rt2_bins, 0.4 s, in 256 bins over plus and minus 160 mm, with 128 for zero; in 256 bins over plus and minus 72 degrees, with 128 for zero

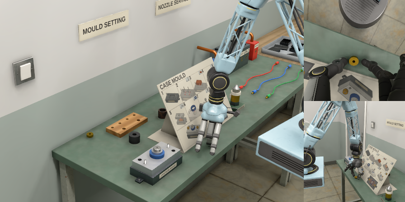R 450 139 28, 0 0 -100, -46 89 0, 40, tips 0 -32 175, 30 124 157, 0 31 178, -30 125 157. Base. Camera -574 1440 1023, 66 -61 -45, -67 -74 2

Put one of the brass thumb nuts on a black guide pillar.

0 128 128 124 128 128 128 189 128 128 128 128 128 128 128 128 128 128 128 128 128 128 128
